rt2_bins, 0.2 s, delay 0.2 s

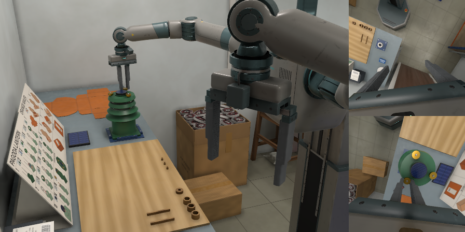R 541 -734 230, 0 0 -100, 98 20 0, 23. L 478 476 438, 0 0 -100, -54 84 0, 128. Base. Camera 748 1001 770, -24 -90 -38, -96 26 -2

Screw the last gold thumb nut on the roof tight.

0 127 129 128 128 128 51 255 128 128 128 128 128 128 0 128 128 128
